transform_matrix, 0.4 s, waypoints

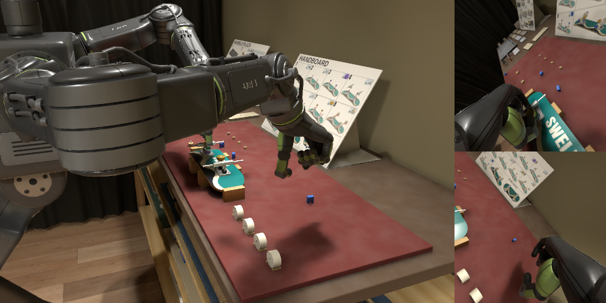R 472 -295 131, -1 0 -100, 94 35 0, 22, tips 17 21 107, 17 72 108, 7 43 74, -10 40 66, -22 39 60. L 401 60 80, 0 0 -100, -13 -99 0, 6, tips 18 -32 106, 18 -62 108, 6 -43 69, -10 -40 62, -22 -40 56. Base. Camera 136 -851 425, 31 88 -36, 94 -34 -1
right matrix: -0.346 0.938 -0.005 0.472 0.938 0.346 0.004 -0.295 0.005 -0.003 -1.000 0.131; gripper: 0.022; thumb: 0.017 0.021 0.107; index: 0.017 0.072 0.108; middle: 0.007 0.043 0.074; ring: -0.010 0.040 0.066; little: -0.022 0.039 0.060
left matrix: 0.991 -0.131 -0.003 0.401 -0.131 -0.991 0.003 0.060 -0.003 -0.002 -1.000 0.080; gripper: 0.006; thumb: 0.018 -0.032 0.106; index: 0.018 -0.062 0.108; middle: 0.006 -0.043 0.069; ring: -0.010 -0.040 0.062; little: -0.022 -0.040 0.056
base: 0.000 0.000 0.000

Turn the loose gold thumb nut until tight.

right matrix: -0.346 0.938 -0.005 0.472 0.938 0.346 0.004 -0.295 0.005 -0.004 -1.000 0.131; middle: 0.007 0.044 0.073; little: -0.021 0.039 0.060
left matrix: 0.700 -0.714 -0.005 0.402 -0.714 -0.700 0.001 0.061 -0.004 0.003 -1.000 0.079; gripper: 0.000; thumb: 0.018 -0.037 0.104; index: 0.019 -0.056 0.105; middle: 0.006 -0.043 0.065; ring: -0.010 -0.041 0.058; little: -0.021 -0.040 0.053
